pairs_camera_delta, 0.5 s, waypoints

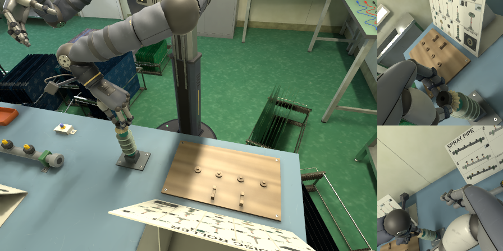R -438 -293 635, 80 60 -2, -59 77 -24, 96, tips 15 -12 123, 21 106 124, 4 106 125, -13 107 122, -28 104 102. L -217 -9 686, 4 68 73, -90 -30 33, 20, tips 15 -29 124, 25 -64 125, 6 -64 125, -10 -42 56, -22 -41 52. Base. Camera 676, -4 -69 -73

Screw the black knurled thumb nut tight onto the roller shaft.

R: position x=+0 y=+0 z=+0 rotation rx=-0.1 ry=+0.0 rz=+0.0 thumb thumb_x=+0 thumb_y=+0 thumb_z=+0 | L: position x=+1 y=+0 z=-1 rotation rx=+0.6 ry=+9.0 rz=+9.5 grip=-15 thumb thumb_x=+4 thumb_y=-30 thumb_z=-12 index index_x=-3 index_y=+15 index_z=-6 middle middle_x=+0 middle_y=+14 middle_z=-7 ring ring_x=+0 ring_y=+0 ring_z=+0 little little_x=+0 little_y=-1 little_z=-1 | base forward=+0 left=+0 turn_left=+0.0
